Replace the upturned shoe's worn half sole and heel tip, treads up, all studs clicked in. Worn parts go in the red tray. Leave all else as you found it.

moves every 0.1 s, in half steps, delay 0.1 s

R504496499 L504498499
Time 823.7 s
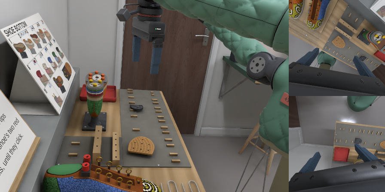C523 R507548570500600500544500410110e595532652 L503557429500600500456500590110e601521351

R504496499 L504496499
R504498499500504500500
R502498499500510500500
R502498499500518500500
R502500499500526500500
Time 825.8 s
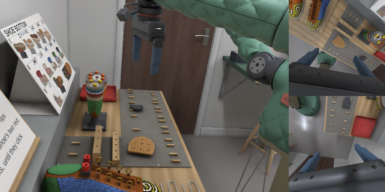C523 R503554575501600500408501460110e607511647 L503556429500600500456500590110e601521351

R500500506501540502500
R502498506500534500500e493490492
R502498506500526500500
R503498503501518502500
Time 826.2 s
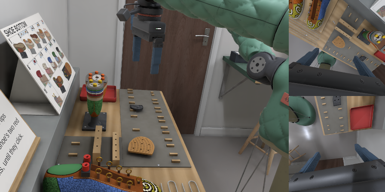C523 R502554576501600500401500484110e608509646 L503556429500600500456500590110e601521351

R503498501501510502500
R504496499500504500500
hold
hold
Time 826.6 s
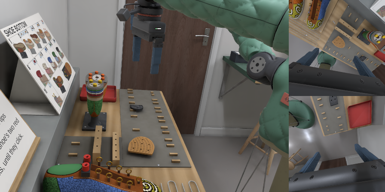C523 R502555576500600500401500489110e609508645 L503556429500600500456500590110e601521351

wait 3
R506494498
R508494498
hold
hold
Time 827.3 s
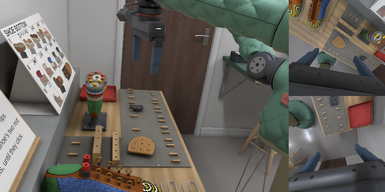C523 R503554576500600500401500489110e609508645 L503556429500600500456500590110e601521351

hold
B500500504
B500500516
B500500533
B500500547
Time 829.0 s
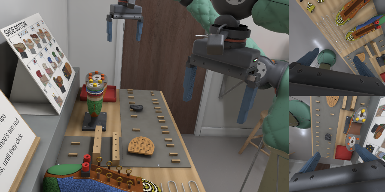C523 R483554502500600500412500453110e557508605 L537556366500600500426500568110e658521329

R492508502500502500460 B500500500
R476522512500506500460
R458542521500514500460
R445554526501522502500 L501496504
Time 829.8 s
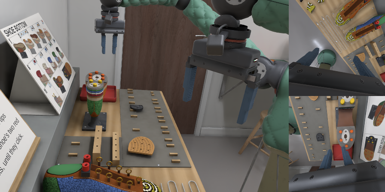C523 R465573510500600500403500476024e551513604 L537556366500600500426500567110e658521329

R450566522501522502500e462524480
R460564519500516500500e465524482
R477546513e471522486
R490532507e476522491
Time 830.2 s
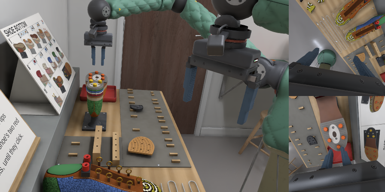C523 R456587513501600500401501488024e546517602 L537556366500600500426500567110e658521329

R501514502501500502500e481516491
hold
hold
hold
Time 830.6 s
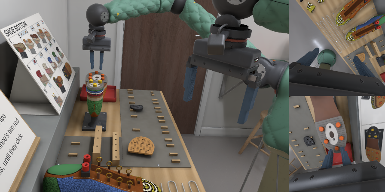C523 R455589514500600500401500488024e546518602 L538556366500600500426500567110e658521328

hold
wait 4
R504506501
R504518501
R504522501
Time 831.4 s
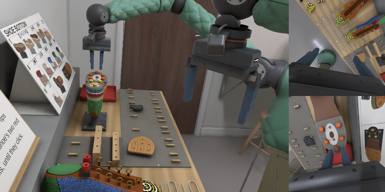C523 R455590514500600500401500488024e545519602 L538556366500600500426500567110e658521329

R503516501
R503506501
hold
R504496501
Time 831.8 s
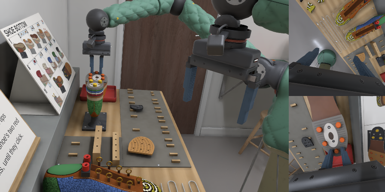C523 R455594514500600500401500488024e545520602 L537556366500600500426500567110e658521329

hold
hold
hold
R504496501500502500476
hold
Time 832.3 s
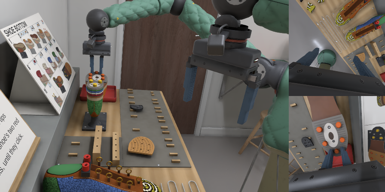C523 R455594514500600500401500489024e545520603 L538556366500600500426500567110e658521329

R504496501
hold
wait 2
R504492501
R504476501
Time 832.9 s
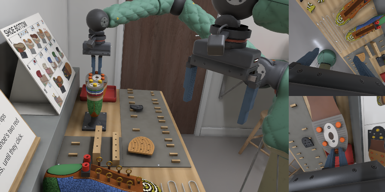C523 R455594514500600500401500489012e545519603 L538556366500600500426500567110e658521329

R506456498
R510436491
R515430474
R527432445
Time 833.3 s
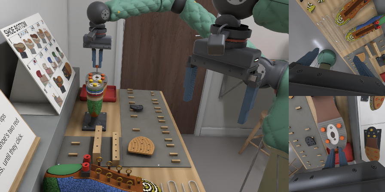C523 R457583511500600500401500489012e546516601 L538556366500600500426500567110e658521328

R538442421
R545452404e476462443
R548464399e476458436
R549476397
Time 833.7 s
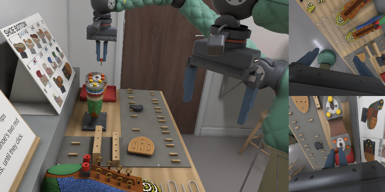C523 R465573493500600501401500489012e544507592 L537556366500600500426500567110e658521329

R551490394
R551506394
R550524398498500501500
R545542404
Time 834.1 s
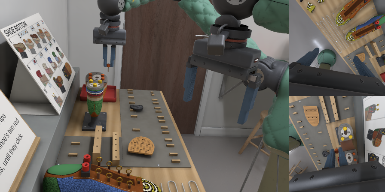C523 R474575471500600501401500489012e540500579 L538556366500600500426500568110e658521329

R543560411
R537578424
R530590440
R524602455
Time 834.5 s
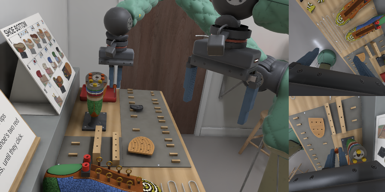C523 R482590455500600501401500489012e534498565 L538556366500600500426500567110e658521329

R519610467
R512608479
R507600489
R505576496
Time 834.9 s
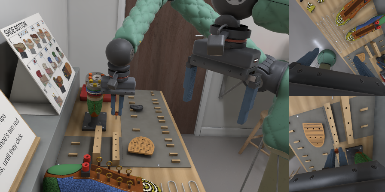C523 R484613449500600501401500489012e526502556 L537556366500600500426500567110e658520329

R504550501
R504520501
hold
R503496501
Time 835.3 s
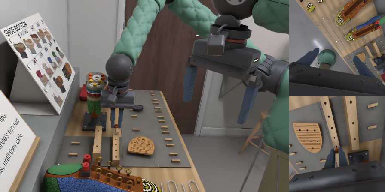C523 R484620449500600500401500489012e524504555 L538556366500600500426500567110e658520329

hold
hold
hold
hold
R500496500
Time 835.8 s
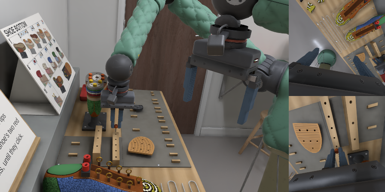C523 R484620449500600500401500489012e524504555 L537556366500600500426500567110e658521329

hold
R503496501
hold
hold
hold
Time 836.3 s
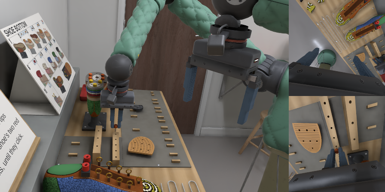C523 R484620450500600500401500489012e524504555 L538556366500600500426500567110e658520329

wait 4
R504496499
R505498496
hold
hold
hold
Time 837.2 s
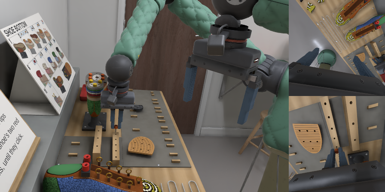C523 R484620449500600500401500489012e524504554 L538556366500600500426500567110e658521329

R503498501
R504502501
R504506501
R503508501
R503508501
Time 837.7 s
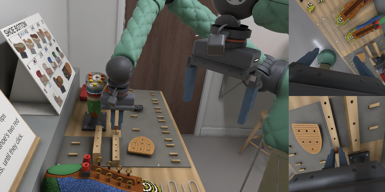C523 R484622449500600500401500489012e524505554 L538556366500600500426500567110e658520329

R503508501
R503506501
hold
hold
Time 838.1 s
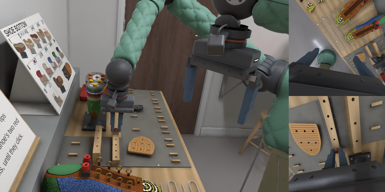C523 R484624449500600500401500489012e523505553 L538556366500600500426500567110e658520329

hold
R504508499
R502516499500498500512
R503514501
hold
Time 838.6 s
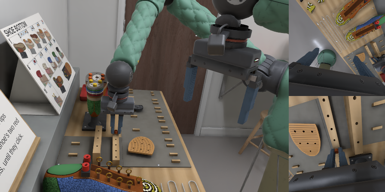C523 R484626449500600500401500488012e522506552 L538556366500600500426500567110e658521329

hold
R504490501
R504474501e499494490
R506454506
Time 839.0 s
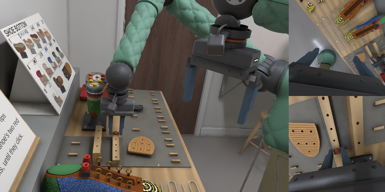C523 R484626449500600500401500488024e523506553 L538556366500600500426500567110e658520329

R520434525
R534422548 L504498501
R536418568
R528420583
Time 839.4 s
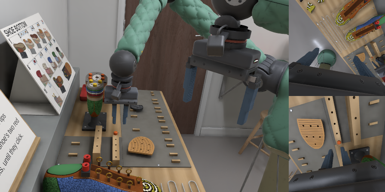C523 R488613456500600500401500488024e531502566 L538556366500600500426500568110e658520329

R512426593
R494434594e541512577
R472440592e537514566
R455444591e529516554
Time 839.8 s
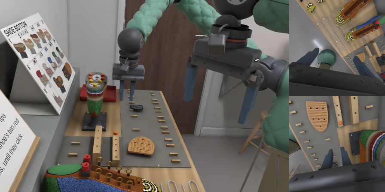C523 R489599474500600499401500488024e541504586 L538556366500600500426500567110e658521329

R439450588e519518540
R427458581e506518525
R418466572e492520509
R408472567e483522499
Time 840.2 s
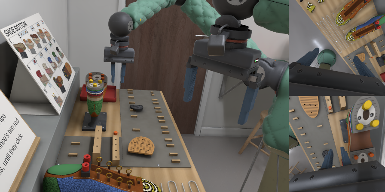C523 R476590491500600499401500488024e546508595 L538556366500600500426500567110e658521329

R403482559e471524488
R405492553e463526482
R422506539e462526478
R447516525
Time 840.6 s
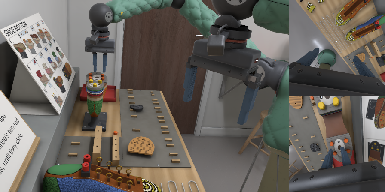C523 R456587503501600500401501488024e542512594 L537556366500600500426500567110e658521328

R473526513
R493526504
R504518501
hold
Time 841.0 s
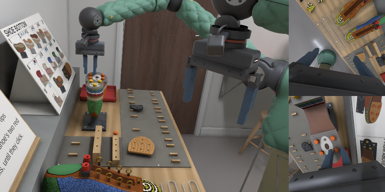C523 R450593505500600500401500488024e540515594 L538556366500600500426500568110e658521328

hold
hold
R503496501500500500475
hold
hold
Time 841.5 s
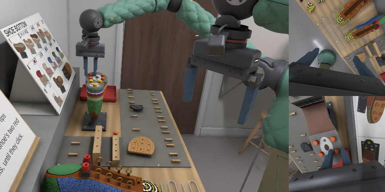C523 R450594505500600500401500488024e540515594 L538556366500600500426500567110e658521329

hold
hold
hold
R502486499
R502468499
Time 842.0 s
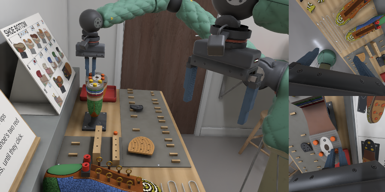C523 R450593505500600500401500488012e540515594 L538556366500600500426500567110e658521329

R506452498
R513448494
R531452480
R554462458
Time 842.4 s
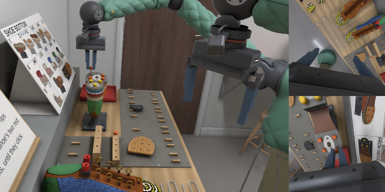C523 R453584503500600500401500488012e542512593 L538556366500600500426500567110e658521328

R571476440
R578488427e494472468
R577500419e487474460
R574508414e481476452
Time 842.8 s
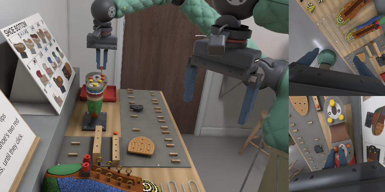C523 R467582489500600501401500488012e543505589 L538556366500600500426500567110e658521328

R565516413e474480445
R560522410e469478434
R555528407
R548536405
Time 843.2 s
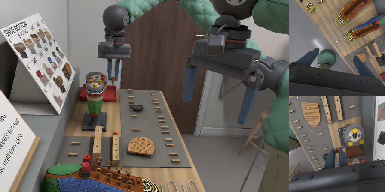C523 R479587470500600501401500488012e540499577 L538556366500600500426500567110e658521329

R536544407
R528552408
R519562412
R512572423
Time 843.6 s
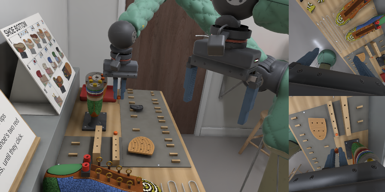C523 R485598451500600501401500488012e532496560 L538557366500600500426500568110e658521329

R504580438
R500586454
R498576473
R499554490
